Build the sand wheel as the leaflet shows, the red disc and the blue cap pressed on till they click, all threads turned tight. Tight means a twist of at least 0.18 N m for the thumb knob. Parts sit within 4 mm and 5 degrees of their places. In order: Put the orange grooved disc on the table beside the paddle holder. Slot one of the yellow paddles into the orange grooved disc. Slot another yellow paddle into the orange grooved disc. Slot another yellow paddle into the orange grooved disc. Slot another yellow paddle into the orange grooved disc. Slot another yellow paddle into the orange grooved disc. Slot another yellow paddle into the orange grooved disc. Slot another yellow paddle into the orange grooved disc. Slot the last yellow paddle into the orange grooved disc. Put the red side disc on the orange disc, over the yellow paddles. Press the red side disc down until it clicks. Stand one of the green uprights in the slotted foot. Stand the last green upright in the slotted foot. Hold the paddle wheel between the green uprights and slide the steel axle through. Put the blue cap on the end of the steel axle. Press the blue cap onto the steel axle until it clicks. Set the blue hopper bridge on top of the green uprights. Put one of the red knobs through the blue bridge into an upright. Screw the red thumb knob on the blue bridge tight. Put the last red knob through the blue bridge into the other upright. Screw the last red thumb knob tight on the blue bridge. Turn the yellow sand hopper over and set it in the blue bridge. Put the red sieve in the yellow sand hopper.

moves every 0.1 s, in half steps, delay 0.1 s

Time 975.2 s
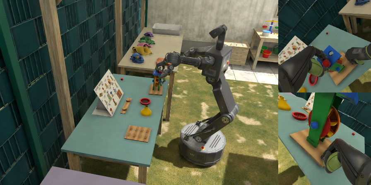C531 R568807812495595469403488479000t521544580i519541621m506544575r490540566l478538560e656727855 L562756793499600500589501455018t515471624i524437626m506438625r490460560l479460554e582685708

L502498499499564498500
L502498501499558498500r500499498l500499498
Ri500498499 L501498502500554500500e503520481
Ri500497499 L500498500500552500500t499488497i499508498m500504499
L502498499500552500500r499499499l500499499
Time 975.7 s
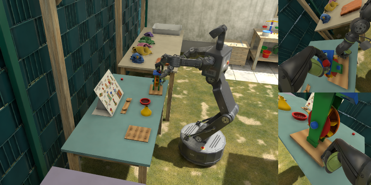C531 R568807812495595469403488479000t521544580i518541621m506544575r490540566l478538560e656727855 L562756793499600500548500412018t515471624i524437626m506438625r490458557l479460552e585688699

Ri500496499 L502498499500552500500m500504498
L502498501500554500500
L502498501500558500500
Ri501495497 L502498501500560500500
Ri501495497 L502498501500562500500
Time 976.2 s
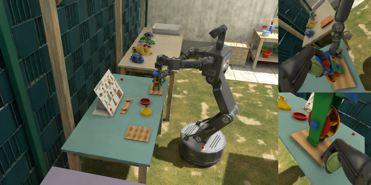C531 R568807812495595469403488479000t521543581i518541622m506544575r490540566l478538560e656727855 L562756793499600500500500400019t515472624i524437626m506438625r490458556l478459551e584693699

Ri501496498 L502498501500564500500
Ri500498499 L502498501500568500500e484512550
Ri498501500 L502498501500570500500
L502498501501568502500t500491498i499506498m500503499
Ri498501500 L502496501501554502500t500497499i500502499m500501499
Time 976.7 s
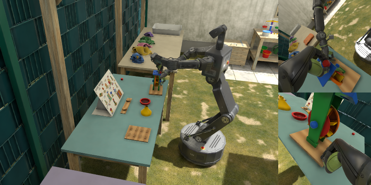C531 R568807812495595469403488479000t521544580i519540621m506544575r490540566l478538560e656727855 L562757793500600500442500418019t514472624i524437626m506438625r490458556l478459551e580698710

L502496501500538500500t500501500i500499500m500499500
L502498501498520501500t500503500i500497500m500497500
L502498501498504501500t500505500i500495500m500495500
Ri499500500 L502498499500486500500t500508499i499490499m500491500r500500503l500501504
L502498499500468500500t500504500i499493500m500493500r500501504l500501503e505490472
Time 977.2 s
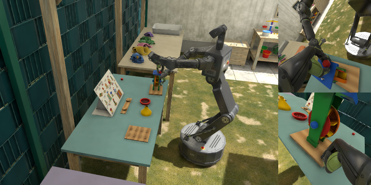C531 R568807812495595468403488479000t521544580i518541621m506544575r490540566l478538560e656727855 L562756793500600500421500439026t515475625i524434626m506435625r490458556l478459551e578700718

L502498499498444501500i500497500r500502507l501502506
L502498499498426501500r500500504l500500503
L502498501501420502500i500501500r500499503l500499503
L502500501501418502500r500500502l500500502e517474448
L502498501500422500500r500500502
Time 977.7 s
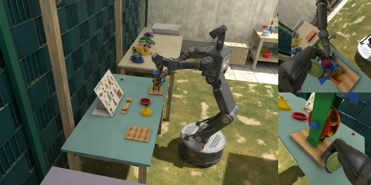C531 R568807812495595469403488479000t521544580i518541621m506544575r490540566l478538560e656727855 L562757793499600500463499407036t515479624i524428626m506428625r490458563l478460557e581697705

L503496503502428499500
L504500501500432500500r500501501l501500501
L504498501500434500500r500501501l501500501e506484492
L502498501500432500500
L501498502500432500500l500501501
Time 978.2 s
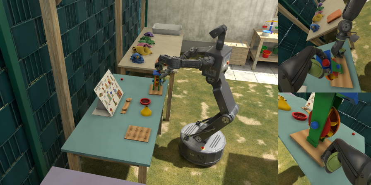C531 R568807812495595469403488479000t521544580i518541621m506544575r490540566l478538560e656727855 L562756793499600500529500404036t515479625i524428626m506428625r490459565l479460559e585690698

Ri499499500 L501496504500430500500r500500501
L501498502500424500500
L501498502501416502500
Ri499501500 L501498504501408502500
Ri498502500 L501500504500402500500
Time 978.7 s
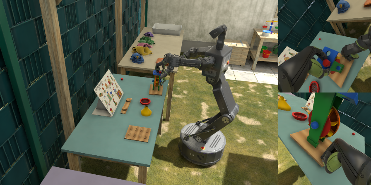C531 R568806812495595469403488479000t521543580i518541622m506544575r490540566l478538560e656727855 L562756793499600500584501445036t515479625i524428626m506428625r490460566l478461560e583688705

L501498504500398500500e487488599
Ri499500500 L503498503498396501500
L502498501498394501500e499490598
L502500501499398498500
L502498501499406498500e506506575
